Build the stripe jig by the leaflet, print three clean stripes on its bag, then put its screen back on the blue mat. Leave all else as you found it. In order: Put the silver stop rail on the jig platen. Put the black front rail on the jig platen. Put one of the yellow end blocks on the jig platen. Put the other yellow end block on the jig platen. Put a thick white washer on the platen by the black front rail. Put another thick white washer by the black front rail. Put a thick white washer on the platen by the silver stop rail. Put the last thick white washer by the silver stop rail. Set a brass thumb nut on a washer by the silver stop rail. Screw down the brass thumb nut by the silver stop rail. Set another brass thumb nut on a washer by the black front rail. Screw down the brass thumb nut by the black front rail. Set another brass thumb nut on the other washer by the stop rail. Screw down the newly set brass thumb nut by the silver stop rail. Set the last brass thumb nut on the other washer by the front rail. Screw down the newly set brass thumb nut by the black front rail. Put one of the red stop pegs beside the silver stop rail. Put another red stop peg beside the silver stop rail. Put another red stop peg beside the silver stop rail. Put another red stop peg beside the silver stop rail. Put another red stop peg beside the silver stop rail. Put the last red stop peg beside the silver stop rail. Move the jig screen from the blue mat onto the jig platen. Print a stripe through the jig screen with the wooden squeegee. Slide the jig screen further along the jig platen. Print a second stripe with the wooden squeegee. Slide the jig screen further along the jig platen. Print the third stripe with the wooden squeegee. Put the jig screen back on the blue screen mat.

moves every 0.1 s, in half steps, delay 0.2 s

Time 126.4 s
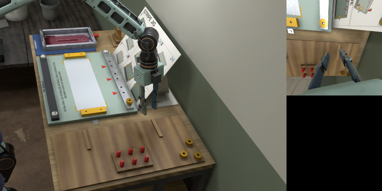C539 R530710491514599492571495570042e442601506

R535500461476394503500
R536500459474394504500
R535498461473396506500
R533500459468394507500
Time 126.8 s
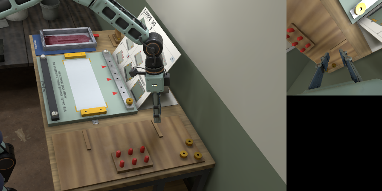C539 R537710482520597489499512599042e446602496

R535500461468394507500
R535500461467396508500
R536498459465400509500
R536498459464398511500
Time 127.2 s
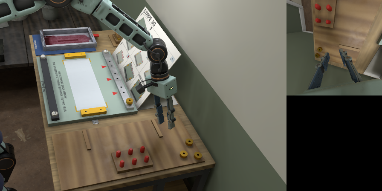C539 R545710474526595485429529564042e449604487

R535500461464400511500e510518467
R535500461463400512500
R535502464461402513500
R533512462461404513500
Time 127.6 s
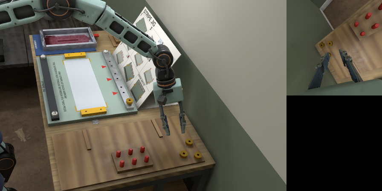C539 R553709464531593482405530488042e451607479

R530522465463414512500
R520536474473440508500
R512546486483464505500
R506540495493484501500
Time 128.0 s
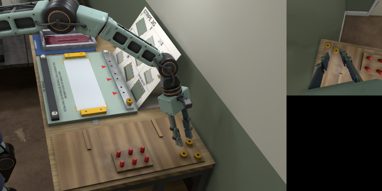C539 R560712456536591479436508424042e454615471

R503526500
R500512500
R500504500500500500500
hold
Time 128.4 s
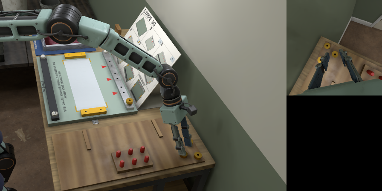C539 R562719455537590478450500414042e455621470

hold
hold
R499504501
R500508503
R500510503501498499500
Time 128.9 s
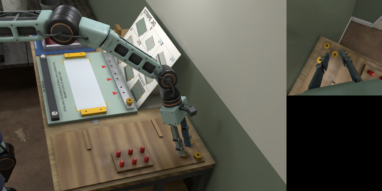C539 R562720455537590478449500414042e455621470

R500510500
R499510499
R500510500
R500510500
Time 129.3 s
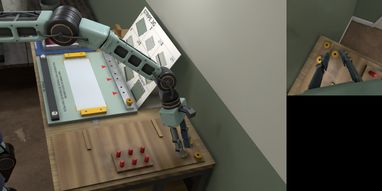C539 R561722455538590479450501413042e455622470

R500508500
R500508500
R501508501
R500510500
